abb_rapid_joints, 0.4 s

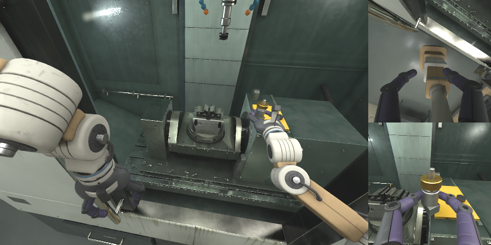R joints 5 34 -21 117 45 -46 102, 515 -448 1246, 91 -39 -17, -39 -92 0, 28, tips 0 -21 145, 0 23 146. L joints 124 4 -110 117 -59 22 -61, 293 80 1231, 0 0 -100, 11 -99 0, 54, tips 0 36 146, 0 -35 146. Torso joints 748. Base. Head -15 40. Camera 98 -25 1627, 74 -20 -64, -26 -97 0
T_ROB_R: MoveAbsJ [4.7,34.1,-20.9,117.0,44.8,-45.9,101.7], vmax, fine, tool0;
T_ROB_R: g_MoveTo 27.6;
T_ROB_R: Set_thumb [0.0,-20.7,145.4];
T_ROB_R: Set_index [0.0,23.4,146.2];
T_ROB_L: MoveAbsJ [123.8,4.2,-110.2,116.7,-59.4,22.3,-60.8], vmax, fine, tool0;
T_ROB_L: g_MoveTo 54.3;
T_ROB_L: Set_thumb [0.0,35.9,145.8];
T_ROB_L: Set_index [0.0,-35.0,146.2];
Set_torso [747.6];
Set_base [0.0,0.0,0.0];
Set_head [-15.0,39.9];

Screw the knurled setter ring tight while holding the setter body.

T_ROB_R: MoveAbsJ [-7.1,42.1,-20.7,128.0,31.8,-40.6,113.6], vmax, fine, tool0;
T_ROB_R: g_MoveTo 13.0;
T_ROB_R: Set_thumb [0.0,10.8,129.7];
T_ROB_R: Set_index [0.0,-22.6,119.3];
T_ROB_L: MoveAbsJ [120.7,5.2,-106.5,116.4,-64.4,21.2,-10.0], vmax, fine, tool0;
T_ROB_L: Set_thumb [0.0,36.1,145.8];
T_ROB_L: Set_index [0.0,-34.6,146.2];
Set_base [0.1,0.0,0.0];
